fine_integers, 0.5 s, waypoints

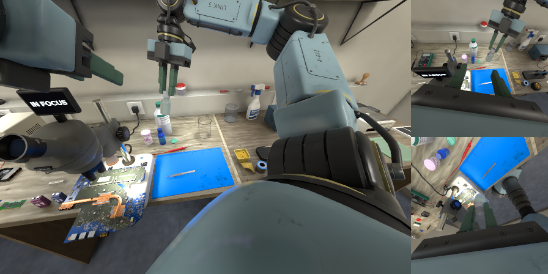R 407 -327 328, -2 34 -94, -96 -25 -7, 20. L 354 -152 419, 50 -66 -56, -84 -54 -10, 55. Camera 72 -69 482, 46 -62 -64, -80 -59 0
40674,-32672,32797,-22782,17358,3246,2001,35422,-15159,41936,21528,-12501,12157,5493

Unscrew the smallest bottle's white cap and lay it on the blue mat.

33865,-29103,38720,-15461,23540,5615,1,31955,-21062,36779,18684,-14140,13727,5493
